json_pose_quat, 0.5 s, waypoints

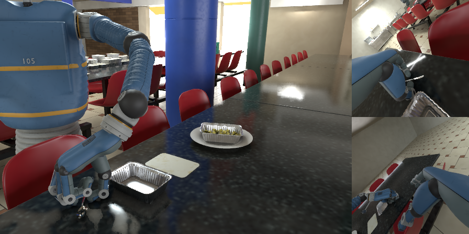R 656 -54 1016, 12 87 -47, 96 -22 -16, 154, tips 26 -17 196, 37 167 199, 7 168 200, -22 168 194. L 862 301 763, 13 -4 -99, -27 96 -7, 8, tips 30 -51 175, 32 -99 178, 11 -70 120, -18 -65 107. Camera 1534 434 1228, -93 18 -31, 19 98 0
{"right": {"position": [0.656, -0.054, 1.016], "rotation": [0.372, -0.696, -0.503, -0.352], "gripper": 0.154, "thumb": [0.026, -0.017, 0.196], "index": [0.037, 0.167, 0.199], "middle": [0.007, 0.168, 0.200], "ring": [-0.022, 0.168, 0.194]}, "left": {"position": [0.862, 0.301, 0.763], "rotation": [0.064, -0.139, 0.988, -0.028], "gripper": 0.008, "thumb": [0.030, -0.051, 0.175], "index": [0.032, -0.099, 0.178], "middle": [0.011, -0.070, 0.120], "ring": [-0.018, -0.065, 0.107]}}

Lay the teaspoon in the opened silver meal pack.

{"right": {"position": [0.655, -0.054, 1.016]}, "left": {"rotation": [0.065, -0.139, 0.988, -0.028], "gripper": 0.001, "thumb": [0.029, -0.056, 0.176], "index": [0.032, -0.094, 0.179]}}
